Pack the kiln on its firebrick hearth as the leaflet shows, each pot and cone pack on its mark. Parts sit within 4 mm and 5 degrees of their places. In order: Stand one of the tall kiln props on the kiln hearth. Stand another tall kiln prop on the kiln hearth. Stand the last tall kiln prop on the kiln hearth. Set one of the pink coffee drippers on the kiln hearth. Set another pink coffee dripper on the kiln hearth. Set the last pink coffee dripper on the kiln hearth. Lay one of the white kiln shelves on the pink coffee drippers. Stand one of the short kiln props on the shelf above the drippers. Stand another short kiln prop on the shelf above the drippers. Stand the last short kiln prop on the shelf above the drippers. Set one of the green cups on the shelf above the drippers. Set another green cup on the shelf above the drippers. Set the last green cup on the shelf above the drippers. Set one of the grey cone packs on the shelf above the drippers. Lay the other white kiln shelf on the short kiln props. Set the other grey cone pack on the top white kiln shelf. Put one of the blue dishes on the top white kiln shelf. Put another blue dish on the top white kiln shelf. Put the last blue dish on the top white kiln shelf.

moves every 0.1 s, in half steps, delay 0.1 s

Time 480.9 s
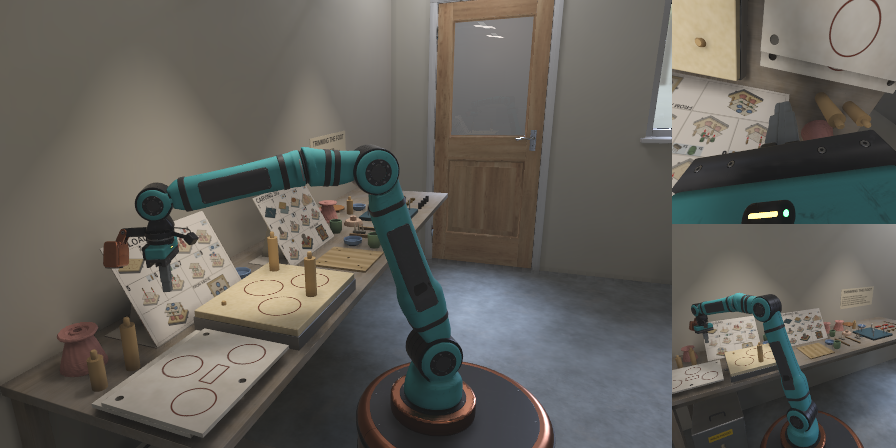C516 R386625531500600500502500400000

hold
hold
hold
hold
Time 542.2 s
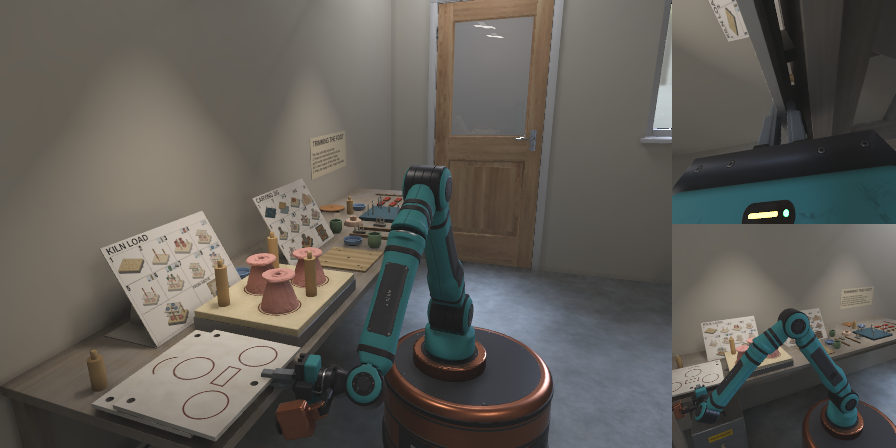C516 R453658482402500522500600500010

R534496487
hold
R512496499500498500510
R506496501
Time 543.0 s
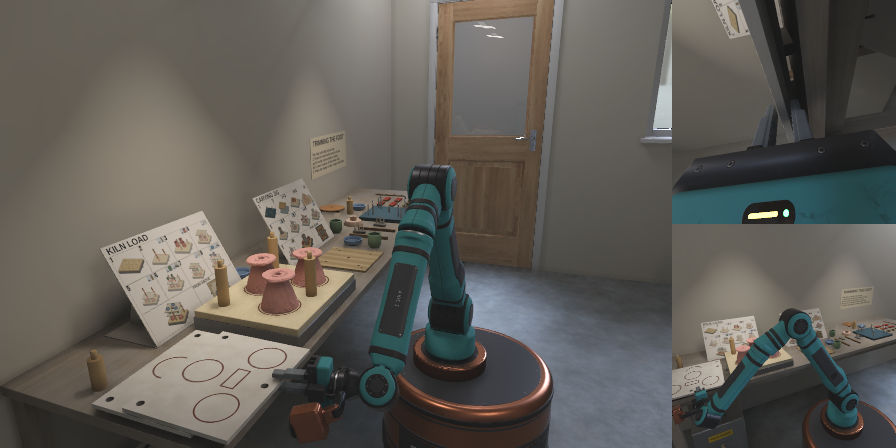C516 R458658480402500521500600500020

R477496507
R462496511
R450496513
R445496515
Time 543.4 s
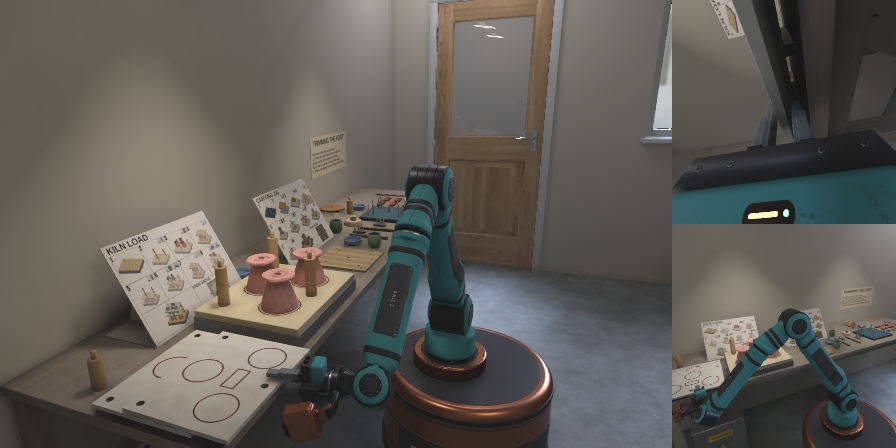C516 R454657481402500521500600500020

R448496514
R460494510
R470494508
R484498506
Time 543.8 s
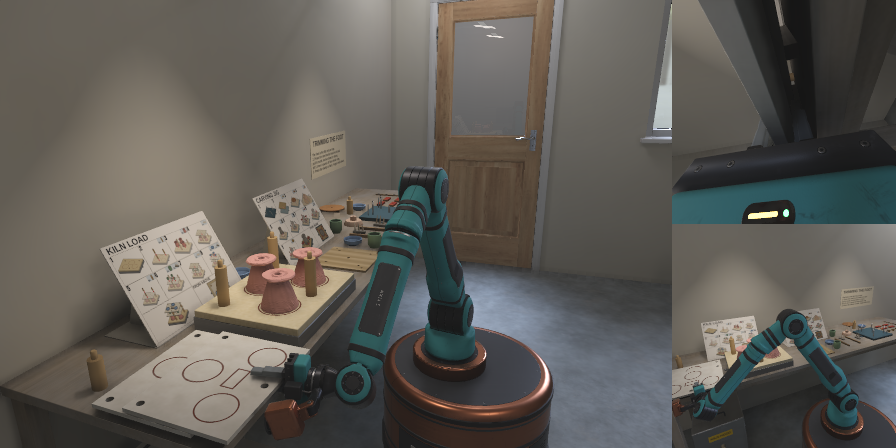C516 R445657483402500521500600500020

R492500503
hold
R499500502500500500480
hold
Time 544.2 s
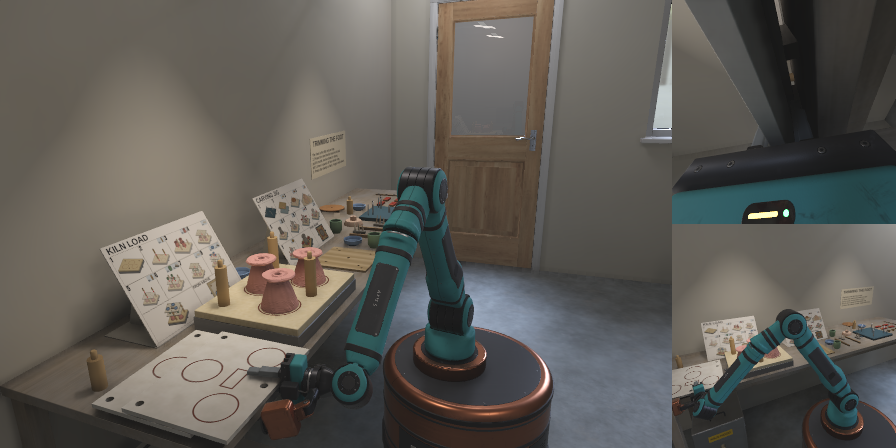C516 R444657483402500521500600500020

hold
hold
hold
hold
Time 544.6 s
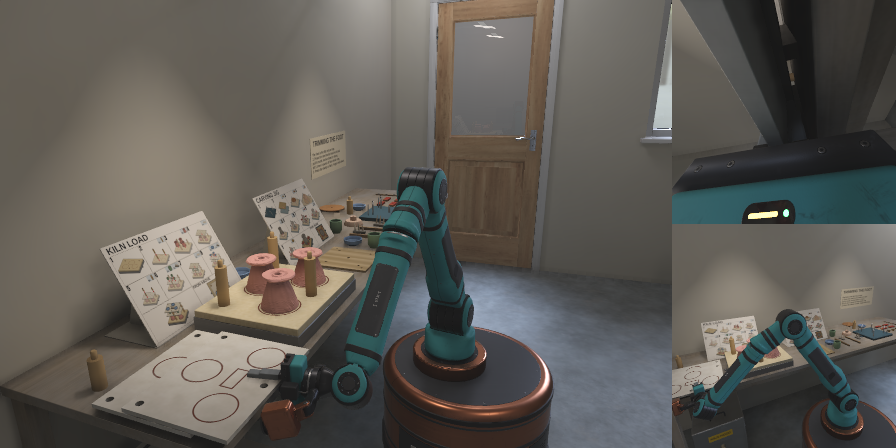C516 R444658483402500521500600500010

R501486503
R501474503
R501456503
R502436505
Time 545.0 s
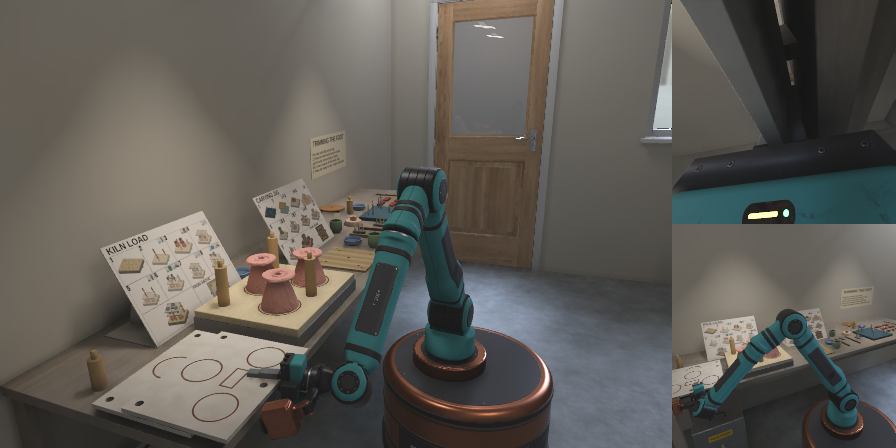C516 R444657483402502521502600499010

R504418511
R505400518
R509392533
R512388547
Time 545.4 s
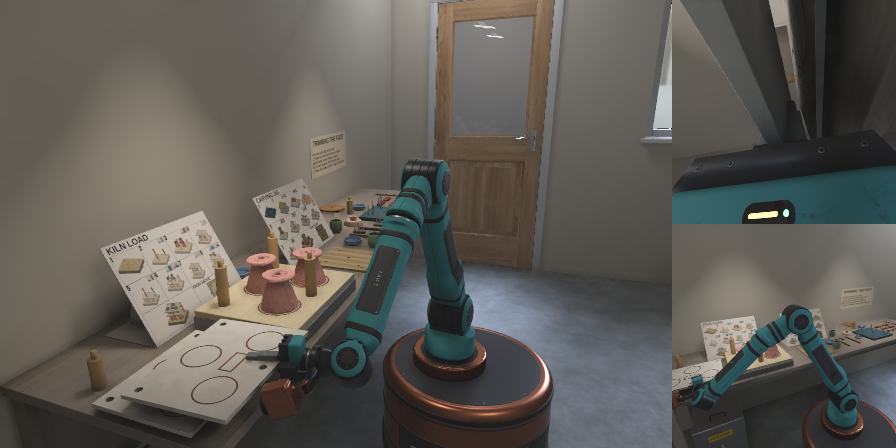C516 R444645485402505521505600500010

R515390564
R517394574
R521400584
R522408591
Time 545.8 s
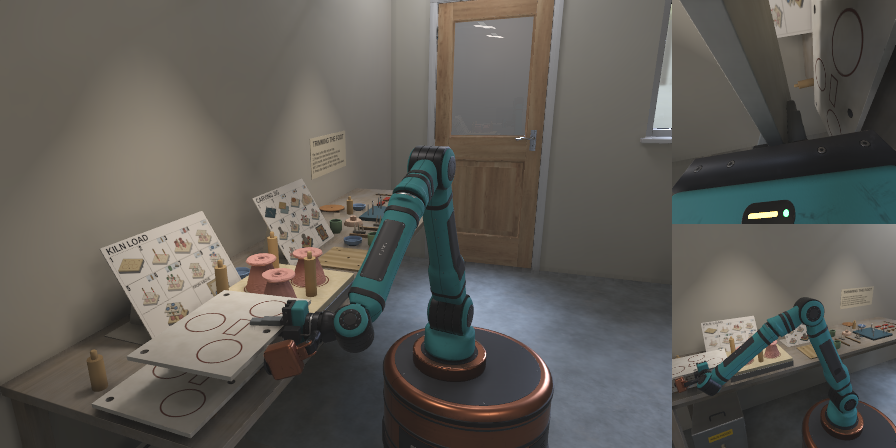C516 R446629495402505520505600500010

R523416598
R523426605
R525436610
R526444613
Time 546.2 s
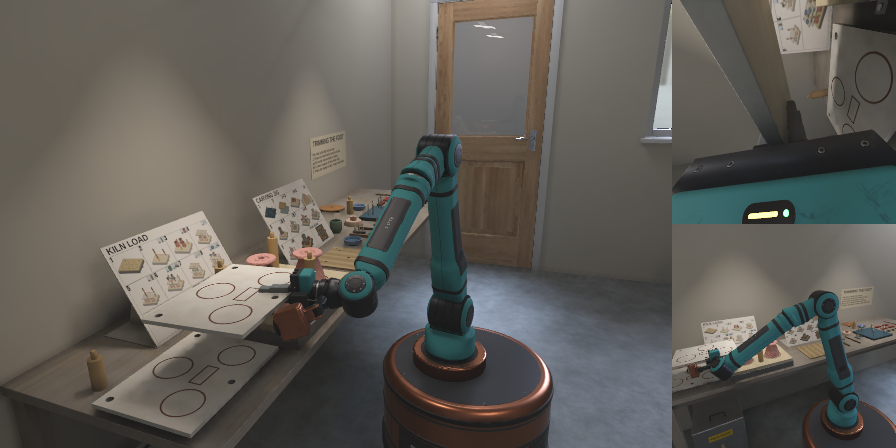C516 R450617511402504520505600500010

R527454615
R527460620
R527466620
R526470622
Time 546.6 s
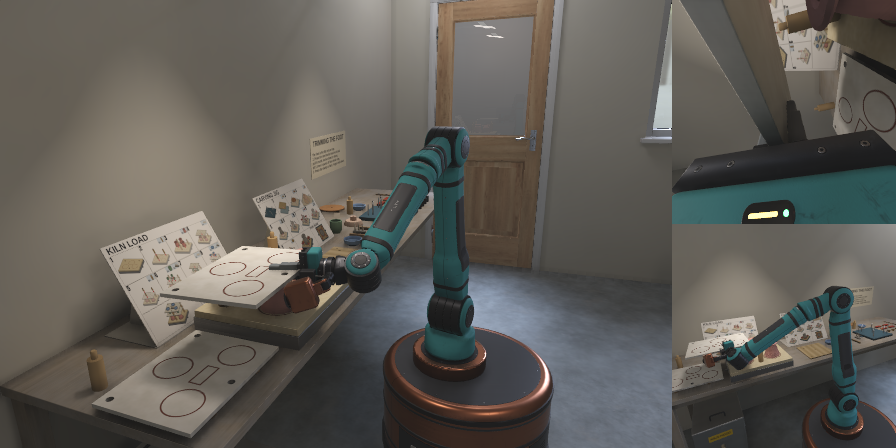C516 R454611530402504520504600500010

R526470622
R526472622
R526472622
R526474622
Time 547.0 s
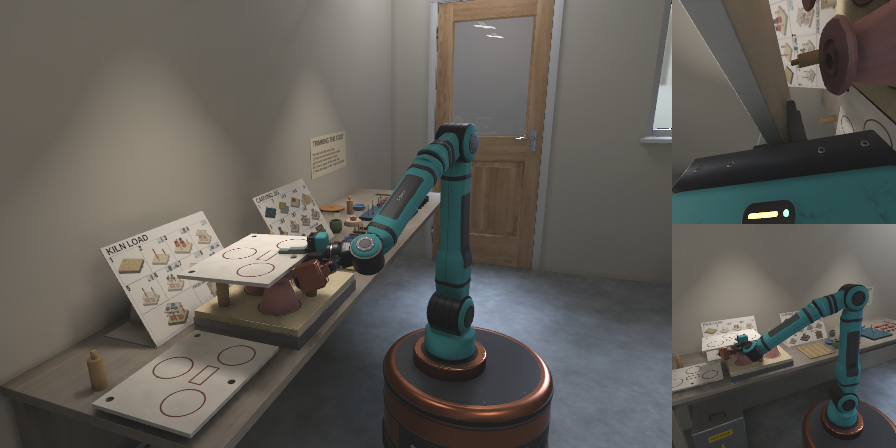C516 R458608550402504520504600500010

R525472619
R526472617
R523476609
R523482600
